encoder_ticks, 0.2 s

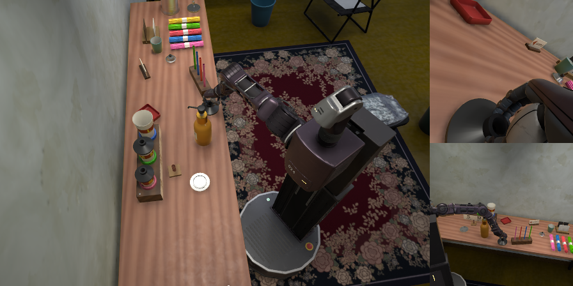R joints 134 93 120 66 118 32 48, 30 -677 839, 0 0 -100, 39 -92 0, 24, tips 13 20 104, 20 56 105, 5 57 105, -8 34 48, -18 35 43. Torso joints 765. Base. Camera 631 205 2160, -31 -43 -85, -81 59 -1
3572,3110,3414,2796,3390,2409,2591,24,13,20,104,20,56,105,5,57,105,-8,34,48,-18,35,43,765,0,0,2048

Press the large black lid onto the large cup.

3561,3092,3405,2814,3398,2423,2601,9,15,37,100,19,47,103,5,48,102,-8,35,48,-18,35,43,765,0,0,2048
